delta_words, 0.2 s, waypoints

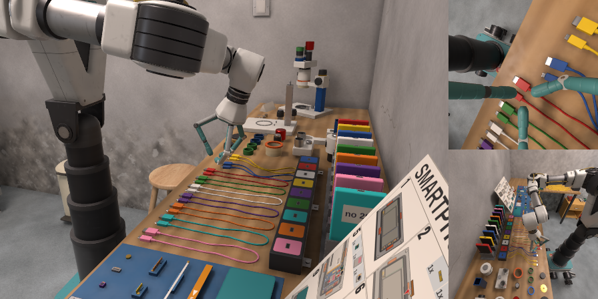R -36 383 886, -32 94 11, 88 34 -33, 24, tips 0 -16 168, 16 9 168, -17 9 168. Base. Camera 409, 0 36 93, 100 1 0

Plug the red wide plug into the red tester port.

R down 4 tipaway 0 close 8t500504500i495498500m505497500 B500500500
